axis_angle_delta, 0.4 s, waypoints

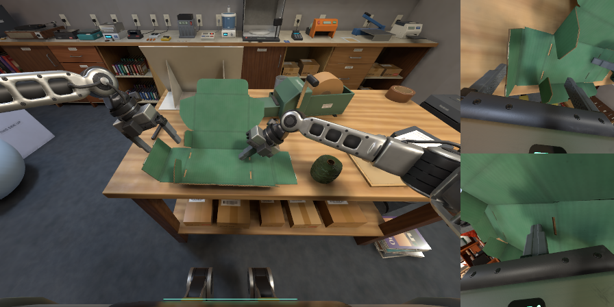R 478 -44 16, 2 65 -76, -1 -76 -65, 0. L 463 220 92, -1 -38 -93, -3 -93 38, 110. Base. Head 0 49. Camera 115 0 440, 66 0 -75, 0 -100 0

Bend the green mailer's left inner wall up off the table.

right position: -0.2 0.3 -1.3; rotation: -0.56 0.82 0.13 1.1; gripper: 0.0
left position: -0.1 -4.6 2.4; rotation: 0.80 -0.03 -0.60 0.7
base: 0.0 0.0 -0.1
head: -0.2 0.0
